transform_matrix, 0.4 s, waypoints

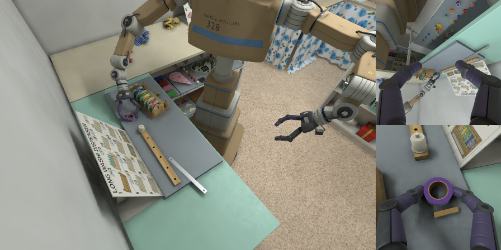R 509 -351 832, 55 54 -64, 70 -71 0, 43, tips 0 -30 146, 0 29 146. L 407 368 1007, 12 -63 -77, 98 18 0, 57, tips 0 37 146, 0 -36 146. Base. Camera 1003 236 1675, -55 -26 -80, -43 90 0
right matrix: 0.459 0.701 0.546 0.509 0.447 -0.713 0.540 -0.351 0.768 -0.004 -0.641 0.832; gripper: 0.043; thumb: 0.000 -0.030 0.146; index: 0.000 0.029 0.146
left matrix: -0.132 0.985 0.116 0.407 0.754 0.175 -0.633 0.368 -0.643 0.004 -0.766 1.007; gripper: 0.057; thumb: 0.000 0.037 0.146; index: 0.000 -0.036 0.146
base: 0.000 0.000 0.000

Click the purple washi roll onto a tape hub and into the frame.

right matrix: 0.451 0.702 0.551 0.510 0.447 -0.713 0.541 -0.352 0.773 0.002 -0.635 0.841; gripper: 0.028; thumb: 0.000 -0.012 0.141; index: 0.000 0.005 0.138
left matrix: -0.132 0.985 0.115 0.407 0.754 0.175 -0.633 0.368 -0.643 0.004 -0.766 1.007
base: 0.000 0.000 -0.001
